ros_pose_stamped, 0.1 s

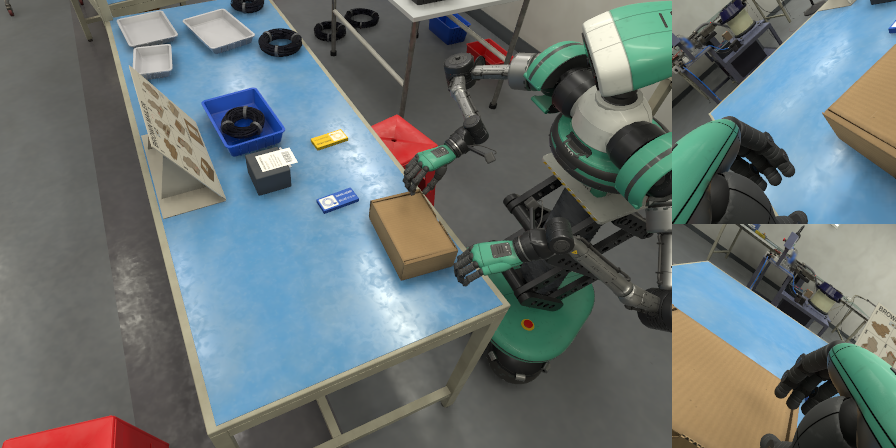R 518 -86 872, 37 13 -92, 92 10 39, 33, tips 15 24 123, 21 73 125, 4 70 125, -12 71 122, -27 73 109. L 519 212 890, 14 -14 -98, -95 26 -17, 31, tips 14 -24 125, 21 -70 126, 4 -70 125, -13 -70 122, -27 -72 109. Base. Camera 1022 717 1794, -20 -62 -76, -96 29 1
right_pose: {position: {x: 0.5178, y: -0.0857, z: 0.8723}, orientation: {x: 0.648, y: 0.735, z: 0.175, w: 0.100}}
right_gripper: {position: 0.0325}
right_thumb: {thumb_x: 0.0153, thumb_y: 0.0238, thumb_z: 0.1235}
right_index: {index_x: 0.0206, index_y: 0.0728, index_z: 0.1250}
right_middle: {middle_x: 0.0041, middle_y: 0.0699, middle_z: 0.1248}
right_ring: {ring_x: -0.0125, ring_y: 0.0711, ring_z: 0.1215}
right_little: {little_x: -0.0271, little_y: 0.0732, little_z: 0.1095}
left_pose: {position: {x: 0.5194, y: 0.2119, z: 0.8901}, orientation: {x: -0.600, y: 0.794, z: -0.098, w: 0.016}}
left_gripper: {position: 0.0313}
left_thumb: {thumb_x: 0.0144, thumb_y: -0.0235, thumb_z: 0.1245}
left_index: {index_x: 0.0209, index_y: -0.0696, index_z: 0.1256}
left_middle: {middle_x: 0.0039, middle_y: -0.0700, middle_z: 0.1253}
left_ring: {ring_x: -0.0126, ring_y: -0.0705, ring_z: 0.1215}
left_little: {little_x: -0.0273, little_y: -0.0724, little_z: 0.1091}
base: {forward: 0.0000, left: 0.0000, turn_left: 0.000}

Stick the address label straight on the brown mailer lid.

right_pose: {position: {x: 0.5405, y: -0.1323, z: 0.8776}, orientation: {x: 0.640, y: 0.751, z: 0.148, w: 0.074}}
right_gripper: {position: 0.0299}
right_thumb: {thumb_x: 0.0153, thumb_y: 0.0276, thumb_z: 0.1231}
right_index: {index_x: 0.0206, index_y: 0.0689, index_z: 0.1252}
right_middle: {middle_x: 0.0041, middle_y: 0.0687, middle_z: 0.1249}
right_ring: {ring_x: -0.0125, ring_y: 0.0705, ring_z: 0.1215}
right_little: {little_x: -0.0271, little_y: 0.0735, little_z: 0.1095}
left_pose: {position: {x: 0.5196, y: 0.2121, z: 0.8903}, orientation: {x: -0.600, y: 0.794, z: -0.098, w: 0.016}}
left_gripper: {position: 0.0307}
left_thumb: {thumb_x: 0.0145, thumb_y: -0.0240, thumb_z: 0.1241}
left_index: {index_x: 0.0209, index_y: -0.0698, index_z: 0.1256}
left_middle: {middle_x: 0.0041, middle_y: -0.0694, middle_z: 0.1256}
left_ring: {ring_x: -0.0124, ring_y: -0.0702, ring_z: 0.1212}
left_little: {little_x: -0.0273, little_y: -0.0717, little_z: 0.1091}
